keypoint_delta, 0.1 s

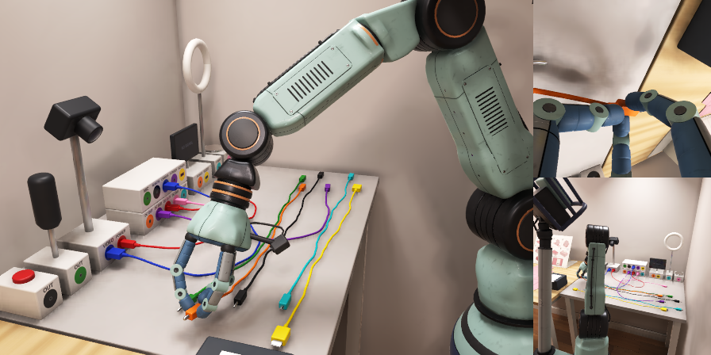R -103 401 564, -28 85 -45, -46 -53 -72, 6, tips 0 -7 131, 12 5 146, -11 5 146. Base. Camera 446, -1 35 94, 100 2 0

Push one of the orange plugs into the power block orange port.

R498490502484497505485503517t500502499i483492489m513494492 B500500500
